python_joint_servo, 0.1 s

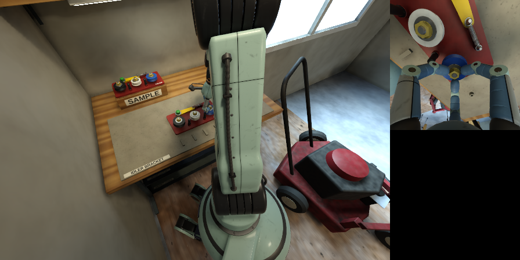R joints 63 12 118 13 46 24, 175 -361 58, 0 0 -100, -10 -100 0, 25, tips 0 -21 132, 18 10 133, -18 10 132. Torso joints 193. Base. Camera 10 144 574, 27 -54 -80, -90 -44 0
arm.servo_j([1.098, 0.209, 2.052, 0.229, 0.807, 0.419])
arm.gripper.move(0.025)
arm.move_thumb(0.000, -0.021, 0.132)
arm.move_index(0.018, 0.010, 0.133)
arm.move_middle(-0.018, 0.010, 0.132)
torso.move(0.193)
base.move(0.000, 0.000, 0.000)

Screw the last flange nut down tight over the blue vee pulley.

arm.servo_j([1.090, 0.209, 2.053, 0.219, 0.802, -0.082])
arm.move_thumb(0.000, -0.020, 0.132)
